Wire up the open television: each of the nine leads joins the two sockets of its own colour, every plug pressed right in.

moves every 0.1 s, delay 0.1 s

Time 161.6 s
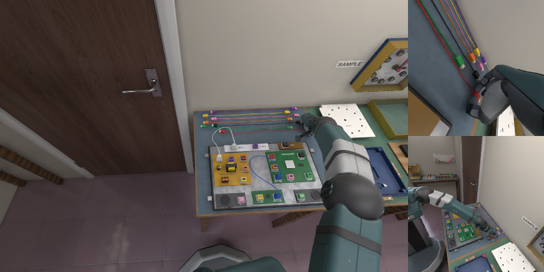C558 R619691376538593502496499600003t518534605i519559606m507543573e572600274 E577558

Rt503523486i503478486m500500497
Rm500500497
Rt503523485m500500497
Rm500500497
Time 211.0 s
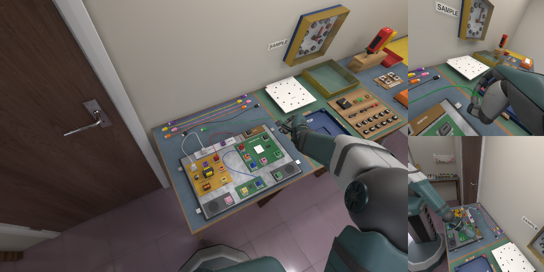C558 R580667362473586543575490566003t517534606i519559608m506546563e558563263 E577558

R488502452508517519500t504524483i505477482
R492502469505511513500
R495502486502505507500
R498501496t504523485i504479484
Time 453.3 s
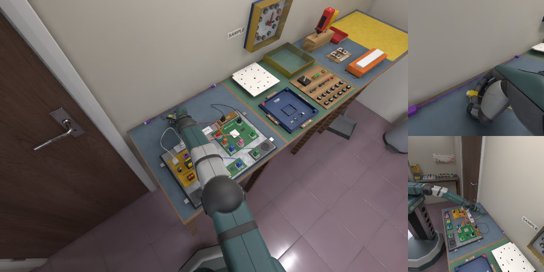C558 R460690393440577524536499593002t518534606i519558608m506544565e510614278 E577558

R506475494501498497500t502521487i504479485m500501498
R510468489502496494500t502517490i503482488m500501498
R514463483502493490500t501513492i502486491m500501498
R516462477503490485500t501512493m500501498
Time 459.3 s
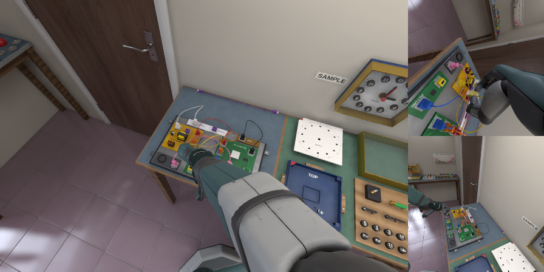C558 R492656327531584544416503554003t518534606i518558608m506546562e520541238 E577558

B531502534
R500500500 B523502525
B516501516
R500500500 B508501508
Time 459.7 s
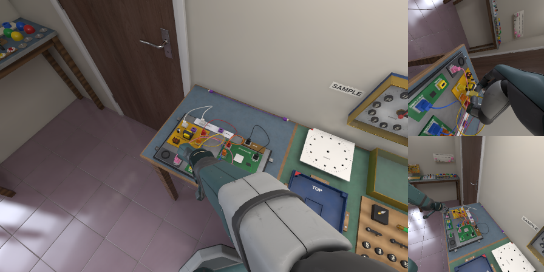C558 R492656327531584544416503554003t518534606i518558608m506545562e521541238 E577558

hold
hold
hold
hold
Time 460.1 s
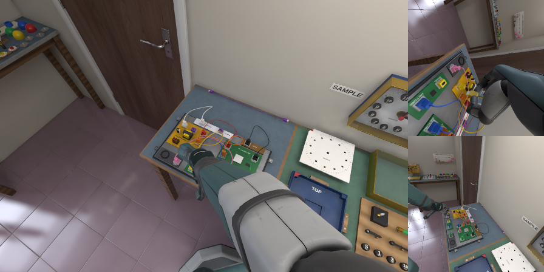C558 R493656327531584544416503554003t518534606i518558608m506545562e522541239 E577558

hold
hold
hold
hold
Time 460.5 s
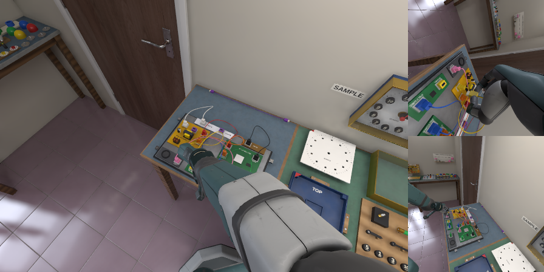C558 R493656327531584544416503554003t518534606i518558608m506545562e522541239 E577558

R497508501498499499500t499510494i502489493
R494517502495499498500t499508496i502491495
R491526504493499498500t500506497i502492496
R490532504493499497500t500505498i501493496
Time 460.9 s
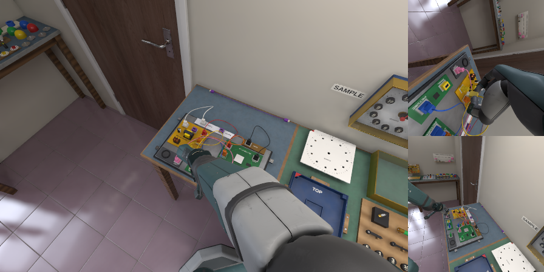C558 R491661328533585540415507553003t516534606i518558609m506545562e521543241 E577558

R492532502495499498500t501504498i501494496
R495527500498499499500t500503498
R498519499i501495497
R499512500500500500500m500500501
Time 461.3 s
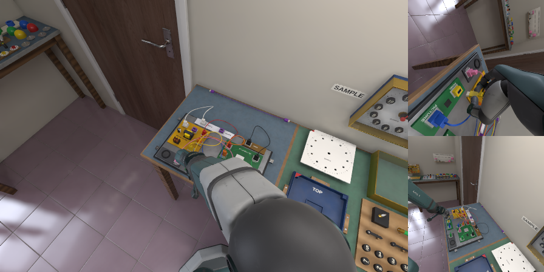C558 R489674329534587536415513551003t517534606i519558608m506545562e516550250 E577558

R499505500
Rt500502499i501496498m500500502
R500500499
hold
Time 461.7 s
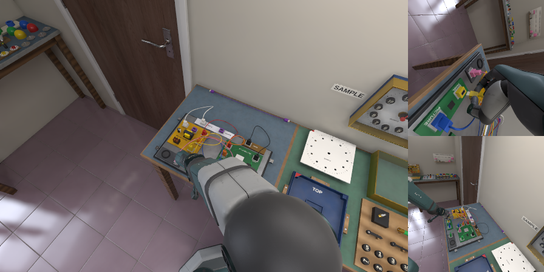C558 R488676329534587535415513551003t517534606i518559608m506545564e516552252 E577558

Rm500500501
hold
R500501498502499501500
R500504496506499502500
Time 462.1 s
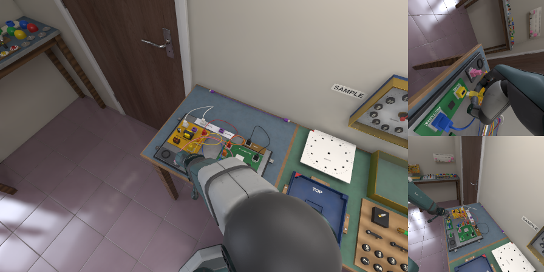C558 R488676329534587536415512551003t517534606i519559608m506545565e516552252 E577558

R500506496507499502500
R500506497504499501500
R500504500
R501502503501500500500
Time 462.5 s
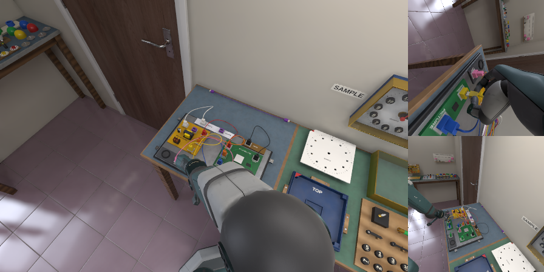C558 R488678327532585542414507550003t517534606i519559608m506545565e515553252 E577558

R501502504502500501500
R498502503503500501500
R498501500504499501500
R501501497505499502500t501503499
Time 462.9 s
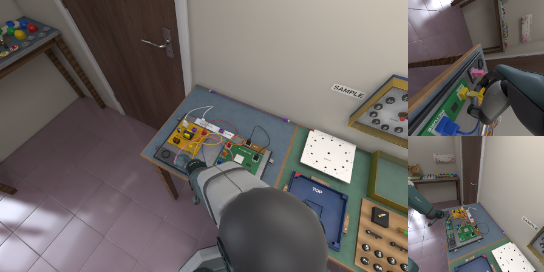C558 R488679329531584545414504550003t516533606i519559608m506545565e514554254 E577558

R502501496506500502500i501495497
R500501497506499502500t502504498i501494497m500500499
R499502497506499502500t502505498m500500498
R501502497506500502500i501493496
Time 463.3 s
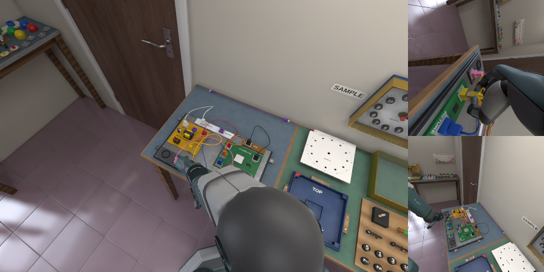C558 R488679328528580553413498550003t516534606i519558608m506545565e514555254 E577558

R502502497506500502500t502506497
R501502497506500502500
R500502498504499501500
hold
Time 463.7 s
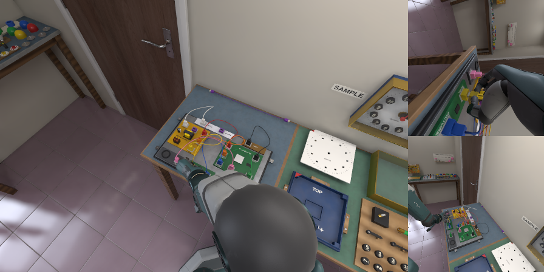C558 R488679327525577559413491549003t517534606i519558608m506545563e514556255 E577558

hold
hold
hold
R501501500498502502500
R501501500497503502500t502512494i502487493m500500501
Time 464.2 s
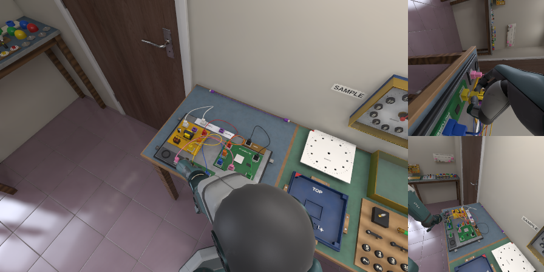C558 R488679327525576560413491548003t517534606i519558608m506545563e513556255 E577558

R501502500501499499500t503520489i504480487
R501502500506496496500t504524485i504477483
R500503500504498498500
R500503500499501501500t504525484i505476482m500500499
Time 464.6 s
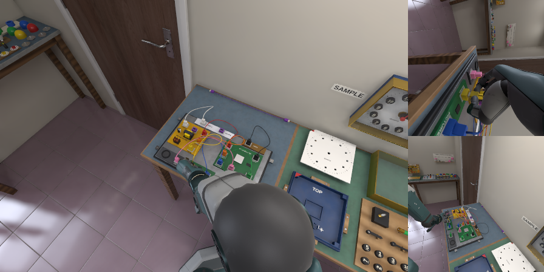C558 R488679327525575561413490548003t517534606i519558609m506545564e513557256 E577558

R500504500497502501500
R501505500t505525484
R501506500
R501507500
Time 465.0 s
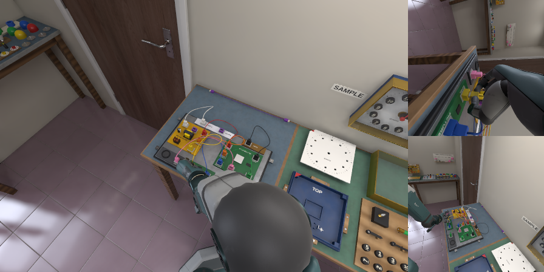C558 R488679327525576560413490549002t516534606i518559609m506545563e513557256 E577558

R501508500
R501508500
hold
hold
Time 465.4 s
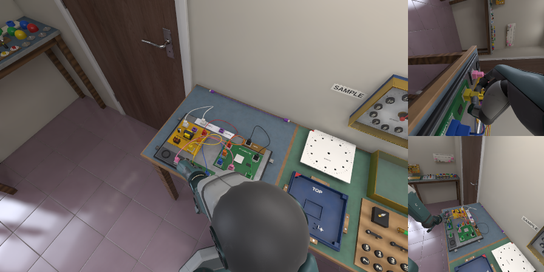C558 R488680328525576560413490549002t516534606i518559609m506545563e513558257 E577558

R500503500t503513493i503486492
R500501500t500501500i500499500
R500500500t500498500i500502500
R500500500500500500500t500496500i500504500
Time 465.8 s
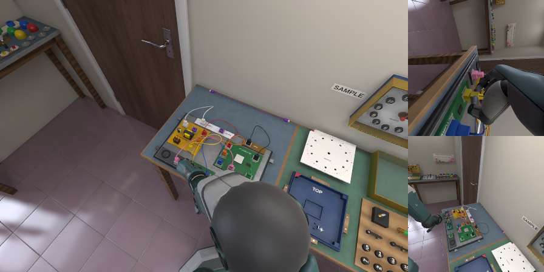C558 R488680327525576560413490549003t516534606i518559609m506545563e513557256 E577558

R500497501
R500493501
R501490500t501500500i500502499m500499504
R501489500i500501499m500500506
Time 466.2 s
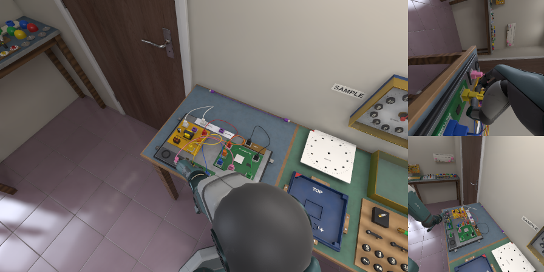C558 R488678327525576560413490549008t516530606i518562609m506545563e514556255 E577558

R500493501t502501500m500500507
Rm500500506
Rm500499505
Rt500505500i500495500m500499504
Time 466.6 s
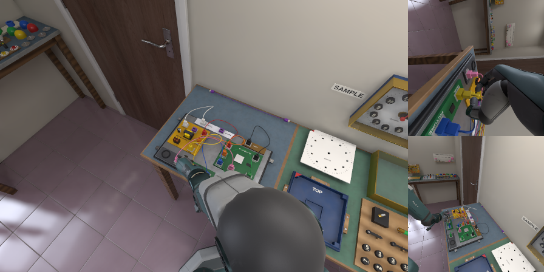C558 R488676328525576560413490549008t517531606i518563608m506544570e514554254 E577558

hold
Rt500504500i500495500
Ri500495500
Rt500501500i500495500
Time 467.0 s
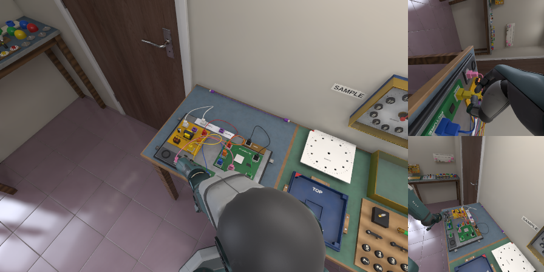C558 R488676328525576560413490549001t517535606i518559608m506543574e514554254 E577558

Rt500501500i501495500
Rt500496500i501495499
Rt501502498i501496497m500501500
Rt500503500i500497499
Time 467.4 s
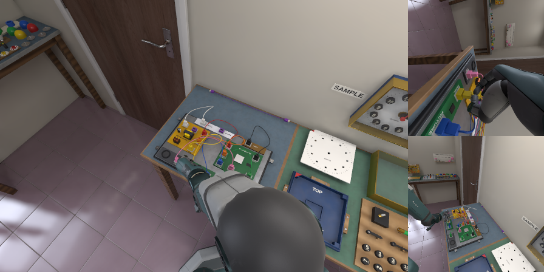C558 R488676328525576560413490549000t517536606i519554608m506543574e514554254 E577558

R501501500t500503501i500496500
Rt500503501
R500503500t500504500i501496499
R500506500t500505500
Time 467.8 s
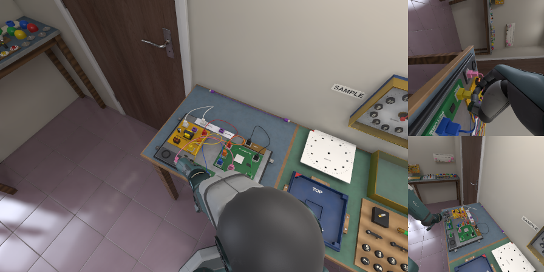C558 R488676328525576560413490549000t517538607i519550608m506544574e514555254 E577558

R500509500t500505500i500499500
R501511500t501506496i501494496m500500499
R502514501t502512492i502488492m500500497
R502516501t503517488i504483488
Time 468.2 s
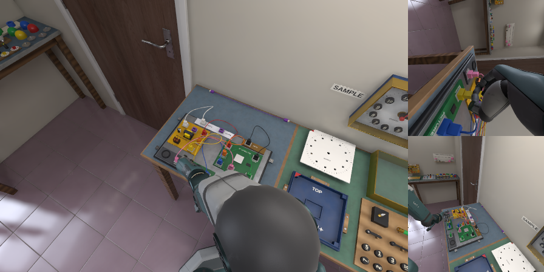C558 R487677328525576560413489549000t517540607i519551607m506544574e514556255 E577558

Rt503517490m500500497
R502515500499500499500m500500497
Rt503516491m500500497
Rm500500497
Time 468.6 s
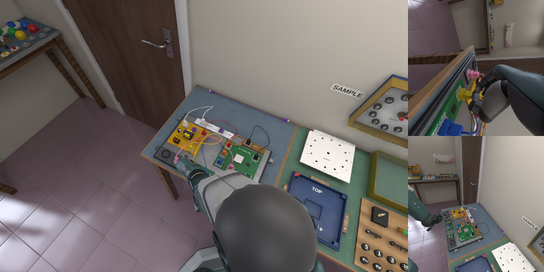C558 R487677329525576560413489549000t517540605i520551606m506544569e513556256 E577558

R502514500i503484491
R502513500t502511494i502490494m500499500
R501511500t501500500i500502500m500499503
R501507500t500493502i498511502m500499504
R501504500t500491502i498512502m500499504
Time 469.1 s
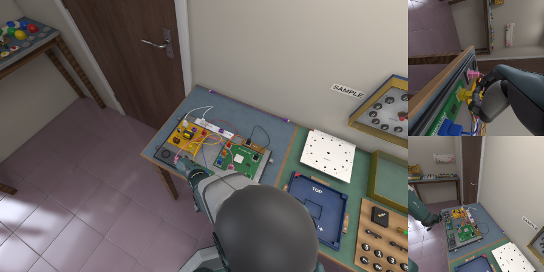C558 R487677328525576560413490549000t517540604i520552605m506543569e513556255 E577558

R500500500t501490503i498513503m500500503
R500497500t502491503m500500502
R500492497500499500500t503492503i500501501m500501502
R498487495t501488501i499505500
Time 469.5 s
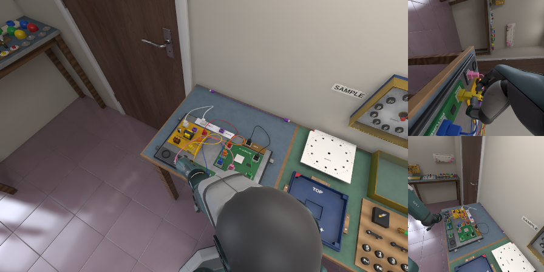C558 R487676327525576560413490549009t517530606i518565608m506543573e514555254 E577558

R495480497498501502500t498481504i498516504
R492477504495503504500t497483511i498521514
R488479521490508508500t497485514
R485483538485514512500
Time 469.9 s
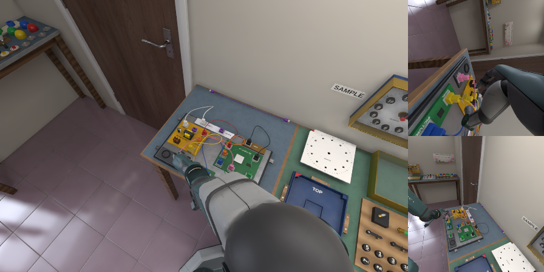C558 R485668328523580555415490552036t516512614i515582618m506543574e515550249 E577558

R483488554481519514500i500504503
R483492562479522515500
R484494561480523514500t500499501
R486495555483521512500t500499500
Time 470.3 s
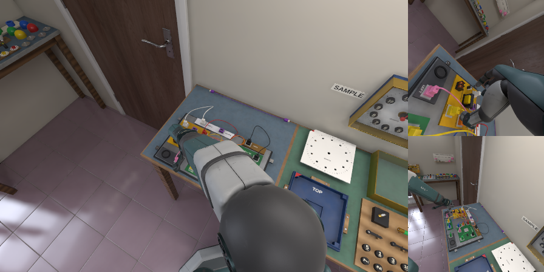C558 R478664350517596524436492576045t515506622i515589623m506543574e515555254 E577558

R489496540488516509500
R493498526493511506500
R497499512
R500500504500502501500
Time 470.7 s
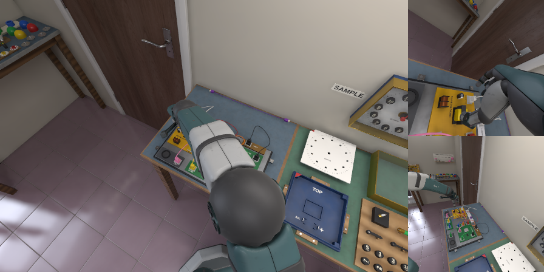C558 R473663364508600505454500589046t515505622i515589623m506544574e513568264 E577558

Rt499500500
hold
hold
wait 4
B499500497
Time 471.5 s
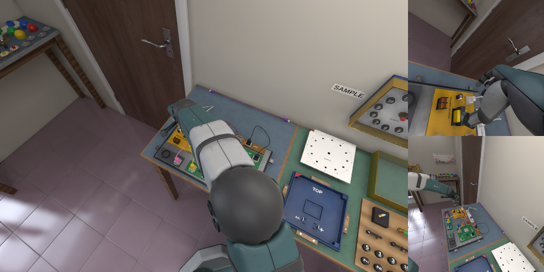C558 R473663365508600505454499589046t514505622i515589623m506544574e513569265 E577558

B495500490
B490500480
B485500472
R501500500 B480501465
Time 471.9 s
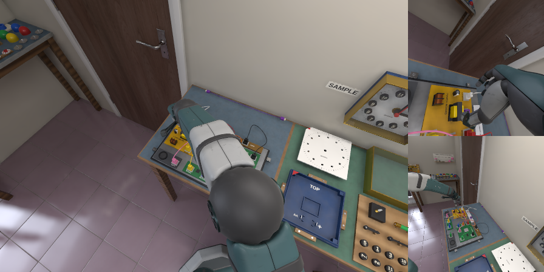C558 R473663365508600505454499589046t514505622i515589623m506544574e512569265 E577558

B475501457
B471501450
B468501444
B465501437
